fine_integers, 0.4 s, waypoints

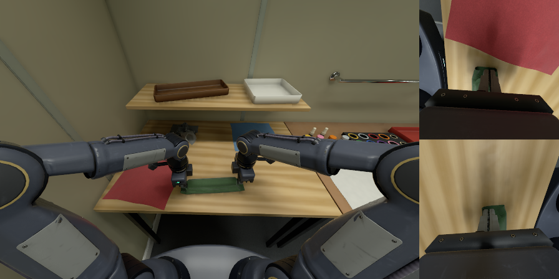R 379 -130 20, 0 0 -100, -100 -6 0, 2. L 363 109 20, 0 0 -100, 100 6 0, 3. Base. Head 0 42. Camera 55 0 550, 74 0 -67, 0 -100 0
37866,-13020,1995,-22905,21474,70,244,36317,10903,2000,-21464,-22889,-18,274,0,0,0,-12,7347

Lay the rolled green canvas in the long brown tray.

37821,-13052,2629,-22909,21475,65,0,36274,10899,2624,-21466,-22885,-46,25,20,24,-1,-12,7361
